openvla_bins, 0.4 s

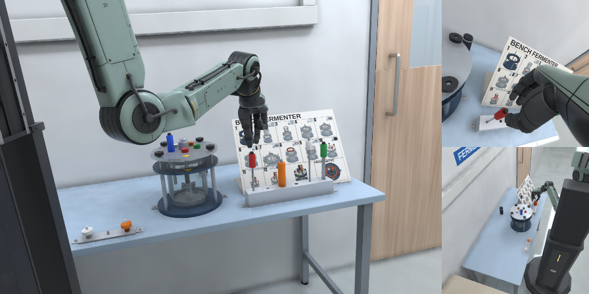R 98 -22 925, 8 97 24, 32 -26 91, 29, tips 20 32 149, 30 80 150, 8 80 150, -13 49 80. Base. Camera 439, -8 -97 -24

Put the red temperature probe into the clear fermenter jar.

131 158 136 128 128 128 65 128 128 128 128 128 128 128 128 128 128 128 128 128 128 128
